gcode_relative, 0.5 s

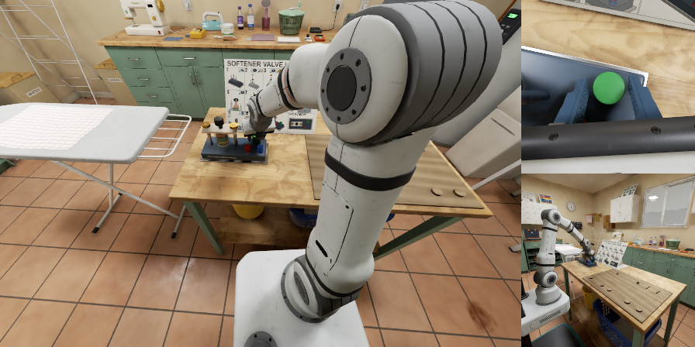R 568 138 73, 50 9 -86, 19 -98 0, 45. Base. Camera 0 147 527, 63 -3 -77, -5 -100 0

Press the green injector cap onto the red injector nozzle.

G91 G1 X-19.7 Y-4.4 Z24.2 A0.0 B0.0 C0.0 S49.6
